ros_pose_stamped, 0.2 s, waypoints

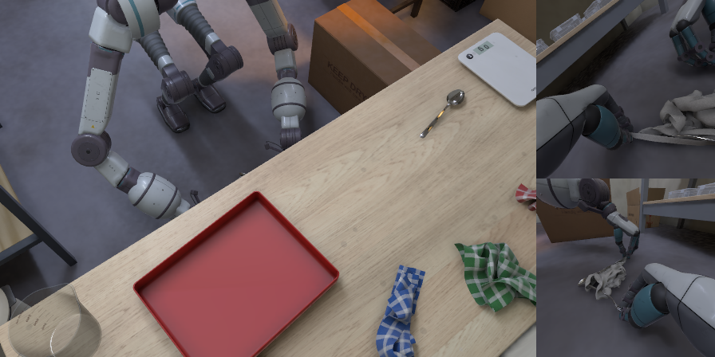R 582 -153 31, -45 30 -84, 54 84 1, 0, tips 21 49 153, 29 66 154, 6 67 154. L 667 96 37, 0 1 -100, -87 49 0, 0, tips 21 -47 154, 31 -64 156, 6 -54 151. Base. Camera 1401 -523 1790, -41 29 -87, 58 82 0
right_pose: {position: {x: 0.5819, y: -0.1531, z: 0.0307}, orientation: {x: -0.272, y: -0.921, z: -0.083, w: 0.267}}
right_gripper: {position: 0.0000}
right_thumb: {thumb_x: 0.0211, thumb_y: 0.0491, thumb_z: 0.1531}
right_index: {index_x: 0.0294, index_y: 0.0663, index_z: 0.1537}
right_middle: {middle_x: 0.0059, middle_y: 0.0674, middle_z: 0.1537}
left_pose: {position: {x: 0.6670, y: 0.0956, z: 0.0370}, orientation: {x: -0.504, y: 0.863, z: 0.004, w: 0.004}}
left_gripper: {position: 0.0000}
left_thumb: {thumb_x: 0.0205, thumb_y: -0.0474, thumb_z: 0.1538}
left_index: {index_x: 0.0309, index_y: -0.0644, index_z: 0.1555}
left_middle: {middle_x: 0.0061, middle_y: -0.0540, middle_z: 0.1510}
base: {forward: 0.0000, left: 0.0000, turn_left: 0.000}

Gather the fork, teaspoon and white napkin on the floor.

right_pose: {position: {x: 0.5817, y: -0.1524, z: 0.0305}, orientation: {x: -0.273, y: -0.922, z: -0.078, w: 0.263}}
right_thumb: {thumb_x: 0.0205, thumb_y: 0.0791, thumb_z: 0.1392}
right_index: {index_x: 0.0289, index_y: 0.0474, index_z: 0.1450}
right_middle: {middle_x: 0.0064, middle_y: 0.0587, middle_z: 0.1495}
left_pose: {position: {x: 0.6721, y: 0.0984, z: 0.0370}, orientation: {x: -0.505, y: 0.863, z: 0.004, w: 0.004}}
left_thumb: {thumb_x: 0.0256, thumb_y: -0.0825, thumb_z: 0.1383}
left_index: {index_x: 0.0282, index_y: -0.0387, index_z: 0.1438}
left_middle: {middle_x: 0.0068, middle_y: -0.0495, middle_z: 0.1481}
base: {forward: 0.0000, left: -0.0002, turn_left: -0.001}
